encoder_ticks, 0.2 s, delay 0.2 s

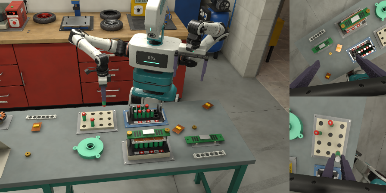R joints 127 48 -117 110 -67 85 -57, 419 -227 145, 0 -1 -100, -93 -37 0, 20. L joints 155 28 -133 70 141 -107 28, 437 250 395, 0 0 -100, 0 -100 0, 128. Torso joints 336. Base. Camera 1633 279 1094, -80 -17 -58, -23 97 4
3491,2595,722,3299,1283,3010,1402,20,3810,2363,537,2842,3656,829,2368,128,336,0,0,2048

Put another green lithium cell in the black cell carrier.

3501,2444,769,3330,1349,2957,1563,12,3811,2364,536,2844,3656,830,2368,128,337,0,0,2048
